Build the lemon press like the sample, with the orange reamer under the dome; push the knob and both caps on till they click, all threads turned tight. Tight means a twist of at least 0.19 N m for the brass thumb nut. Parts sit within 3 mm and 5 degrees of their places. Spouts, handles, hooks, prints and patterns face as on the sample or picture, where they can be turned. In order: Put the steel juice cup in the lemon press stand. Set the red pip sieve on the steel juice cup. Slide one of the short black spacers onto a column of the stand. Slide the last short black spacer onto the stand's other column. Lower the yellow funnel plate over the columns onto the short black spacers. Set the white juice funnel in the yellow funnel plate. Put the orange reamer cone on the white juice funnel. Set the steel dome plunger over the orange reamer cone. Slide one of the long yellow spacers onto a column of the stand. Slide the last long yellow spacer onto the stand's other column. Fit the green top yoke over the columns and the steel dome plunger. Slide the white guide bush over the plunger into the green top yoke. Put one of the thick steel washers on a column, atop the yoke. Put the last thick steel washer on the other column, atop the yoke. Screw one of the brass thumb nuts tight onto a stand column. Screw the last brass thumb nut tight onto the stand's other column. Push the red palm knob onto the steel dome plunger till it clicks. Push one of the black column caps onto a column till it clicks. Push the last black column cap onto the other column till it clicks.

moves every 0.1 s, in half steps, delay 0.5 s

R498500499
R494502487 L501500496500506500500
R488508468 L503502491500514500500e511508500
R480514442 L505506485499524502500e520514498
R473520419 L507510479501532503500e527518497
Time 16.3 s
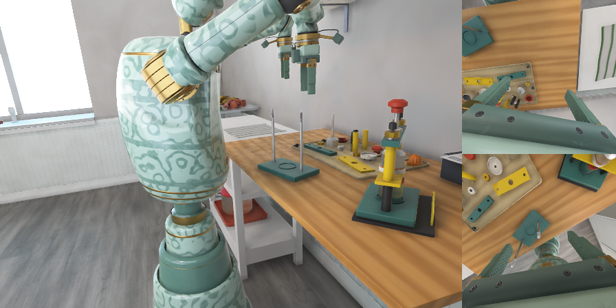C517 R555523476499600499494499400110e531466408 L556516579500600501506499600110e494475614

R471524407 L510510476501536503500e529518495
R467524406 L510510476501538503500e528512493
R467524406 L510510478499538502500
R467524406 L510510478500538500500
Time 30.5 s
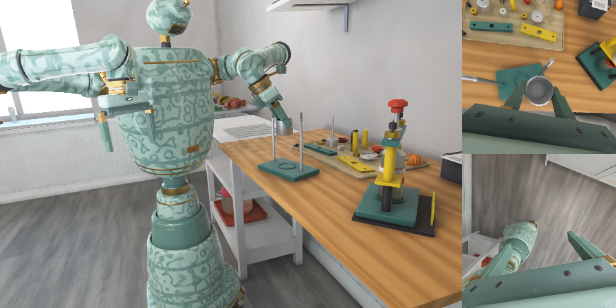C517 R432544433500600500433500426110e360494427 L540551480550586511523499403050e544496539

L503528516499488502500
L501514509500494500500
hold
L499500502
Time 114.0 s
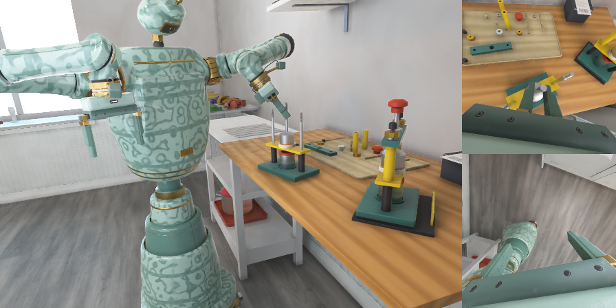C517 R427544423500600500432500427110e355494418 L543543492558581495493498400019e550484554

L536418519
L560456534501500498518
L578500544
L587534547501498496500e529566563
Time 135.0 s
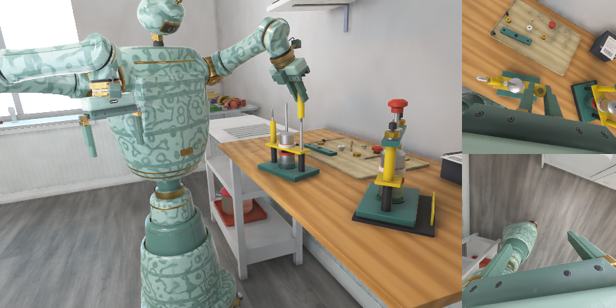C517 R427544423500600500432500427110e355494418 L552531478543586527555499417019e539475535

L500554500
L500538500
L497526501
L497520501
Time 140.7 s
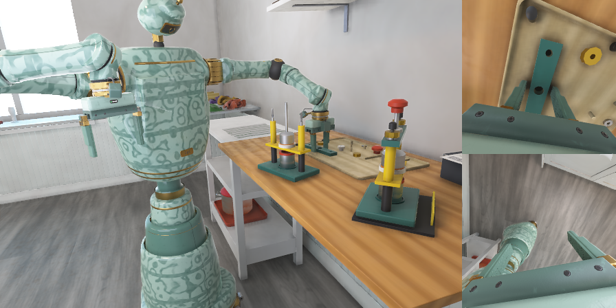C517 R427544423500600500432500427110e355494418 L584590544502600500592498539049e550506601

L500500500500500500490
hold
hold
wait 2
L498478499
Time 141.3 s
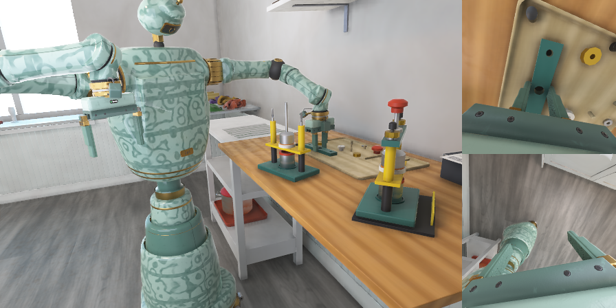C517 R427544423500600500432500427110e355494418 L584590544501600500592499539033e550506601

L493454495
L481436476500498500500
L466428456500496500500
L456424444500494500500
L453426441501494503500e508464471
L453428441501494503500
L455428440500494500500
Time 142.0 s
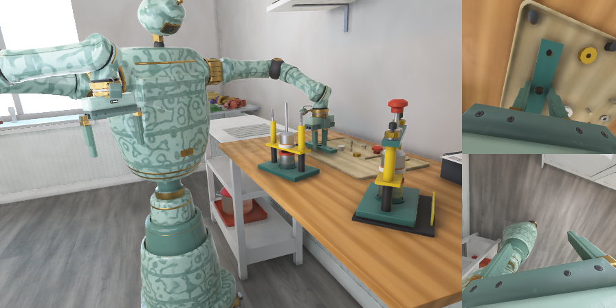C517 R427544423500600500432500427110e355494418 L583584543502600500592499539033e550504602

L455430442500494500500
L455428442499492502500
L453428441499492502500
L453428441500494500500
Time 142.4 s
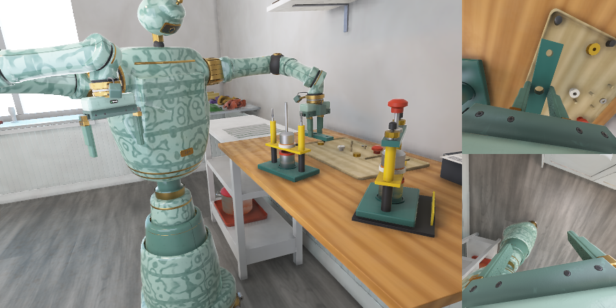C517 R427544423500600500432500427110e355493418 L575568531501600500590499543033e551497597

L453428441500494500500
L455430442500494500500
L456432444500494500500
L459434448498494499500
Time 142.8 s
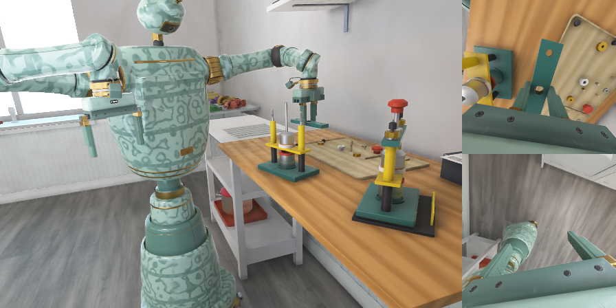C517 R427544423500600500432500427110e355493418 L565553518501600500588499548033e553489587

L466446458498496499500
L475462470499496502500
L485476482
L494486492
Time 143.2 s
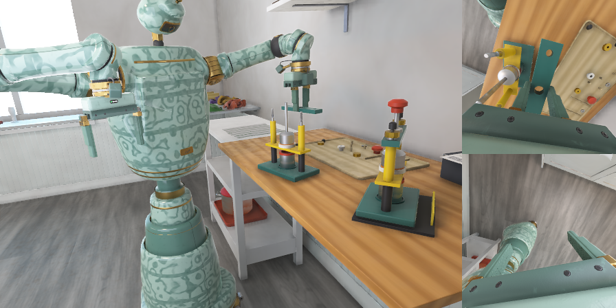C517 R427544423500600500432500427110e355493418 L555538505501600501585499552033e551479576

L497494497
hold
hold
hold
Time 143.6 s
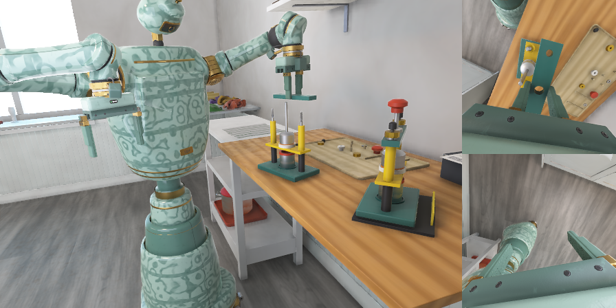C517 R427544423500600500432500427110e355493418 L549528497501600500583499555033e549473569

hold
hold
hold
L499498502
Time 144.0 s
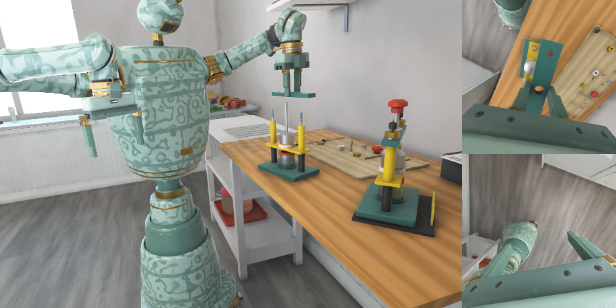C517 R427544423500600500432500427110e355493418 L548527496501600500583500555033e549472568

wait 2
L482500492e493488491
L466502482500498500500e491486478
L467508480
L477514486498498499500
L489530496
L497538501
L500534500
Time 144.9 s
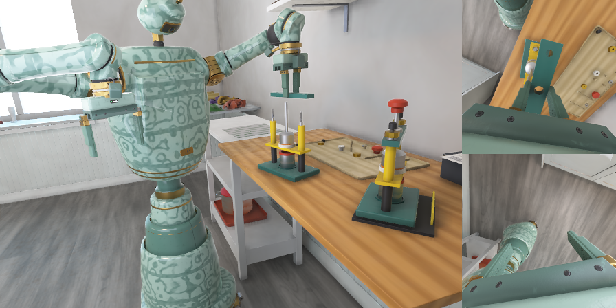C517 R427544423500600500432500427110e355494418 L545528494501600500583499556033e548471566

L500528500
L499528502
L499530502
L500534500
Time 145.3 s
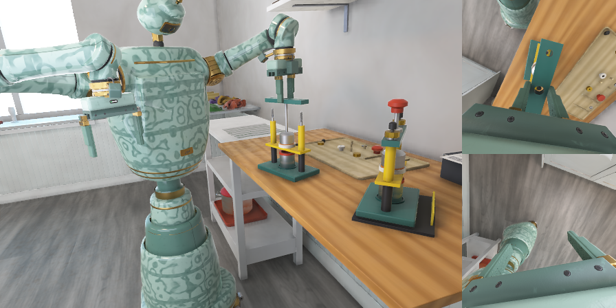C517 R427544423500600500432500427110e355494418 L542533492501600499583500556033e549473564

L500534500
L497528501
L499520502
L499512502
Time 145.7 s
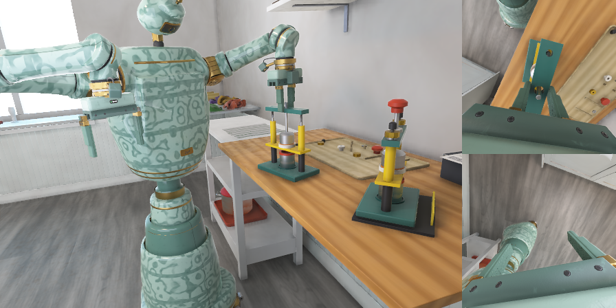C517 R427544423500600500432500427110e355494418 L542540492501600499583500556033e550477564

hold
L499498502
hold
L499500502502500501510
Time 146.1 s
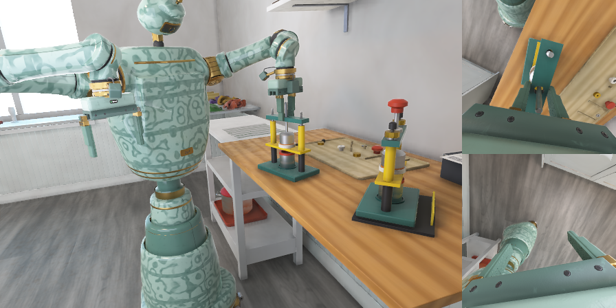C517 R427544423500600500432500427110e355494418 L542547492501600499583500556033e551480563

L499500502502500501509
hold
hold
L500494500
L499472502
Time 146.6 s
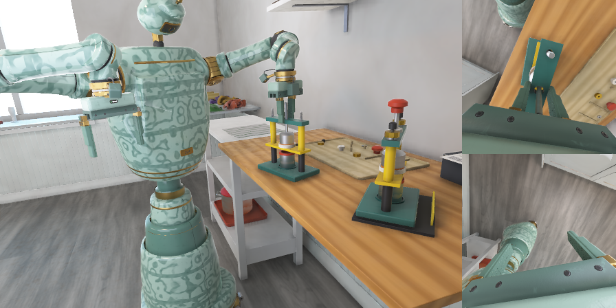C517 R427544423500600500432500427110e355494418 L542548492501600500583500556044e551481563

L497446501
L497418501
L503404503
L519416517502508501500
L541448534506520502497
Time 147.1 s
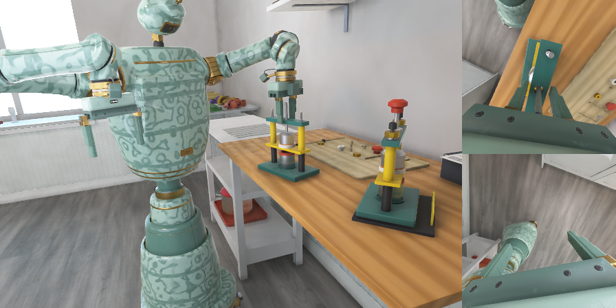C517 R427544423500600500432500427110e355494418 L542545492501600500583499556042e551480563

L560498546508528503500
L570542554508532503500
L570564554508532503500
L568568554508532503500
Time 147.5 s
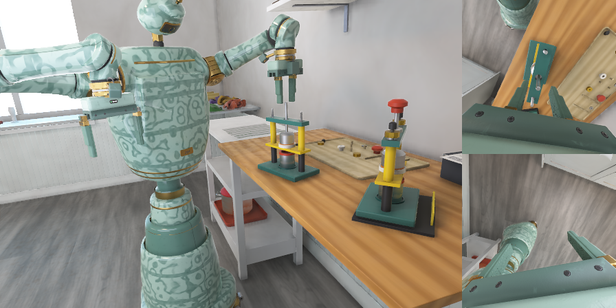C517 R427544423500600500432500427110e355494418 L544527493501600500584499554042e548471566

L568568554510532501500
L569568556511532500500
L570568554509532499500
L570568554506532500500
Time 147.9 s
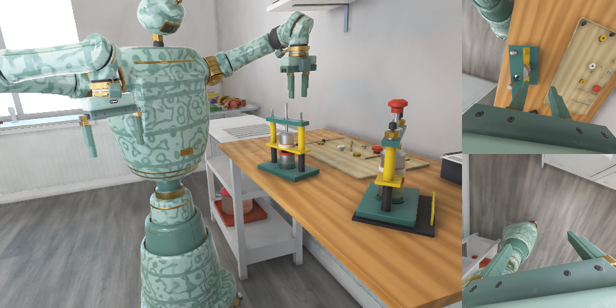C517 R427544423500600500432500427110e355494418 L558533504499600506594499534039e551478573

L570568554507534498500
L570568554510534497500
L571568552510532497500
L571566550508532496500
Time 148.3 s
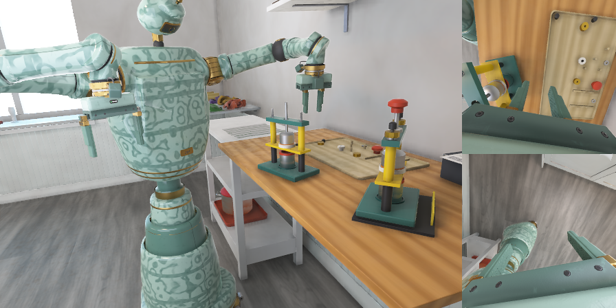C517 R427544423500600500432500427110e355494418 L573548516500599513599499510039e554489578

L571566550508532496500
L568562549508530496500
L556552541506526496500
L543538528504520495500
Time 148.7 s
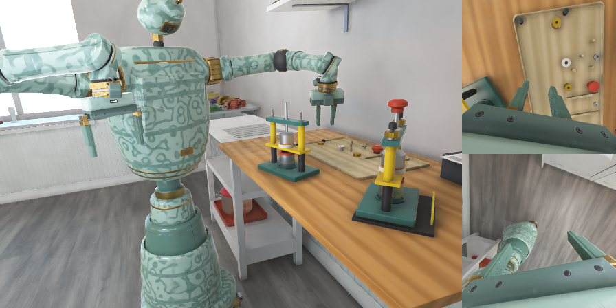C517 R427544423500600500432500427110e355494418 L588563528504598520599499486039e554499582

L526524516501512496500
L513510507499506497500e503500497
L506504502
L502500501
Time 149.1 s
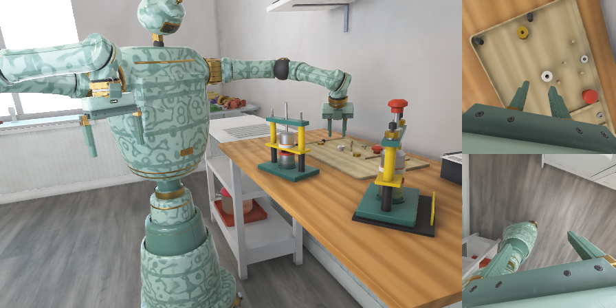C517 R427544423500600500432500427110e355494418 L602576539509597524593500464039e554507582

hold
hold
hold
hold
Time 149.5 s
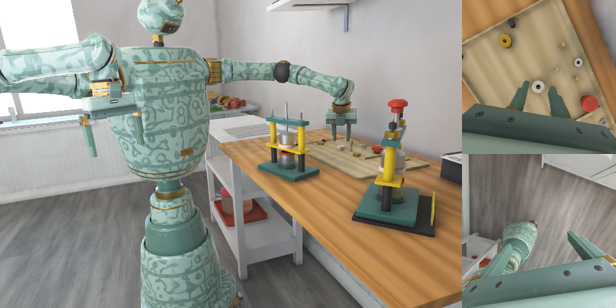C517 R427544423500600500432500427110e355494418 L606580541512596524591499459039e554509582

hold
hold
L501498498
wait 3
L497514501502502501500
L497528501
L500530500
